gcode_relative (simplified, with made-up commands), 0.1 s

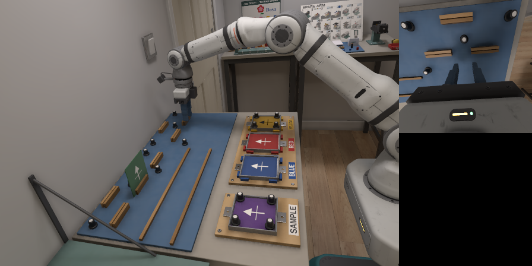R 707 -229 63, 5 0 -100, -5 -100 0, 32. Base. Camera 403 676 506, 25 -84 -48, -97 -21 -13

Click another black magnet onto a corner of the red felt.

G91 G1 X14.7 Y-1.0 Z-0.9 A-0.1 B-0.7 C0.0 S32.5
